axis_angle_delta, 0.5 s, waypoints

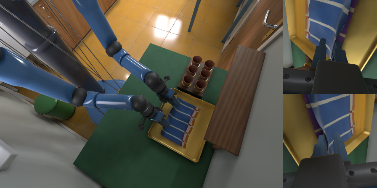R 664 -56 47, 67 1 -74, 74 1 67, 18. L 663 81 47, 67 0 -74, -74 -1 -67, 18. Base. Camera 656 -197 796, -25 30 -92, 87 48 -8

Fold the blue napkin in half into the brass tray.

right position: -7.5 -0.2 4.7; rotation: -0.02 1.00 -0.03 11.6
left position: -7.6 0.1 4.6; rotation: 0.01 1.00 -0.01 12.1
base: 0.0 0.0 0.0
